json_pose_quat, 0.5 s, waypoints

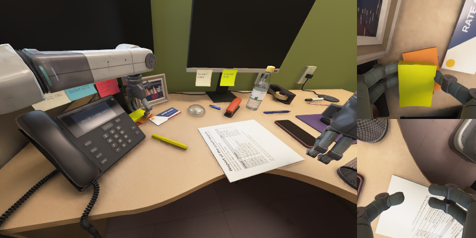R 541 -430 85, 0 0 -100, -57 82 0, 35, tips 0 -27 130, 12 25 130, -12 25 131. L 836 104 21, -1 -1 -100, -63 -78 2, 51, tips 0 33 139, 12 -34 141, -12 -34 141. Head -6 8. Camera 367 -12 340, 79 -11 -60, -9 -99 5
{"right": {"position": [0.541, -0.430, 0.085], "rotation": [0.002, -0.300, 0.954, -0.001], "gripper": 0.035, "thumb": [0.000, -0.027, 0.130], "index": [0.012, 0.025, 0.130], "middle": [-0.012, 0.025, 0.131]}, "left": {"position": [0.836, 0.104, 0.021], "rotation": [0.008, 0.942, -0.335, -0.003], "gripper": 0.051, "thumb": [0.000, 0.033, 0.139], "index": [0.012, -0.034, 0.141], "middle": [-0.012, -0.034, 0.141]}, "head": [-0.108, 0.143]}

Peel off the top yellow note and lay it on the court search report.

{"right": {"position": [0.540, -0.430, 0.086], "index": [0.012, 0.026, 0.130], "middle": [-0.012, 0.026, 0.130]}, "left": {"position": [0.834, 0.087, 0.024], "rotation": [-0.018, 0.970, -0.243, 0.005], "gripper": 0.036, "thumb": [0.000, 0.023, 0.136], "index": [0.012, -0.026, 0.139], "middle": [-0.012, -0.026, 0.139]}, "head": [-0.109, 0.144]}
